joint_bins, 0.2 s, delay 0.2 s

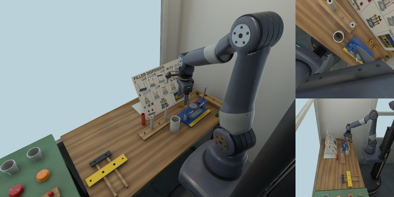R joints 17 15 105 0 60 -76, 389 -102 227, 0 -1 -100, 86 -51 1, 78. Torso joints 527. Base. Camera -45 483 778, 62 -49 -62, -64 -77 -3

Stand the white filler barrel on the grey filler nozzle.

122 145 137 128 103 134 180 128 128 128 128
